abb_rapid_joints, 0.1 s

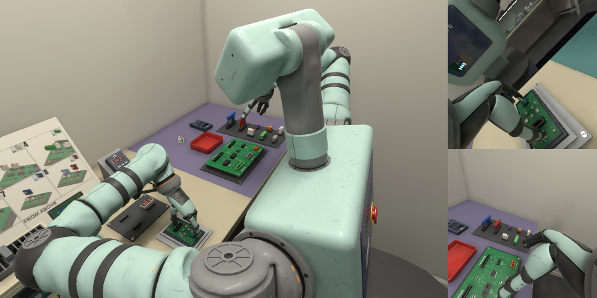R joints 8 114 39 145 156 -146 -129, 363 -354 205, 46 3 -89, -20 -97 -13, 81, tips 13 -10 103, 18 89 104, 3 90 105. L joints 91 38 -71 105 157 -116 -54, 366 42 30, 0 4 -100, 100 -1 0, 45, tips 13 -1 105, 13 -79 105, 5 -37 53. Torso joints 139. Base. Camera 48 362 564, 43 -72 -54, -86 -51 -2
T_ROB_R: MoveAbsJ [7.5,114.1,39.1,144.9,155.7,-145.5,-128.8], vmax, fine, tool0;
T_ROB_R: g_MoveTo 80.6;
T_ROB_R: Set_thumb [12.6,-10.3,103.3];
T_ROB_R: Set_index [17.8,89.0,104.3];
T_ROB_R: Set_middle [3.4,89.6,105.3];
T_ROB_L: MoveAbsJ [91.0,38.3,-71.1,105.4,157.4,-116.2,-53.9], vmax, fine, tool0;
T_ROB_L: g_MoveTo 44.9;
T_ROB_L: Set_thumb [12.8,-0.7,104.7];
T_ROB_L: Set_index [12.5,-79.1,105.3];
T_ROB_L: Set_middle [5.1,-37.4,52.6];
Set_torso [139.4];
Set_base [0.0,0.0,0.0];

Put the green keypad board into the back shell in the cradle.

T_ROB_R: MoveAbsJ [7.5,114.2,39.1,144.9,155.7,-145.5,-128.8], vmax, fine, tool0;
T_ROB_L: MoveAbsJ [91.2,38.3,-71.0,105.4,157.6,-116.3,-53.8], vmax, fine, tool0;
T_ROB_L: g_MoveTo 45.7;
T_ROB_L: Set_thumb [12.7,-0.8,104.8];
T_ROB_L: Set_index [12.6,-80.1,105.3];
T_ROB_L: Set_middle [5.1,-36.4,56.6];
Set_base [0.1,0.0,0.0];
